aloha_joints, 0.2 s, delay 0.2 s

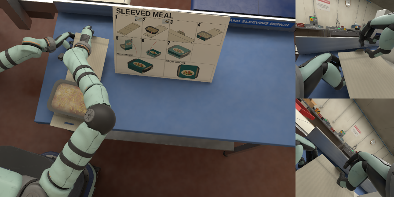R joints 121 51 -113 88 -153 46 -94, 722 -123 982, 44 4 -90, 89 8 44, 6, tips 15 25 90, 15 51 92, 5 37 54. L joints 78 26 -48 69 64 -46 89, 697 -69 920, 6 -78 -62, -100 -7 -1, 0, tips 14 -33 90, 17 -43 91, 5 -37 57. Torso joints 169. Base. Camera 250 -514 1963, 28 8 -96, 30 -95 1
[1.364, 0.448, -0.839, 1.196, 1.109, -0.800, 1.546, 0.00, 0.014, -0.033, 0.090, 0.017, -0.043, 0.091, 0.005, -0.037, 0.057, 2.110, 0.897, -1.979, 1.539, -2.663, 0.804, -1.644, 0.08, 0.015, 0.025, 0.090, 0.015, 0.051, 0.092, 0.005, 0.037, 0.054, 0.169, 0.000, 0.000, 0.000]

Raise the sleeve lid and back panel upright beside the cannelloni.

[1.325, 0.476, -0.833, 1.414, 0.812, -0.914, 1.722, 0.00, 0.015, -0.035, 0.090, 0.017, -0.041, 0.090, 0.005, -0.037, 0.057, 2.240, 1.133, -1.985, 1.887, -2.633, 0.781, -1.716, 0.17, 0.015, 0.021, 0.090, 0.014, 0.058, 0.092, 0.005, 0.037, 0.062, 0.169, 0.000, 0.000, 0.000]
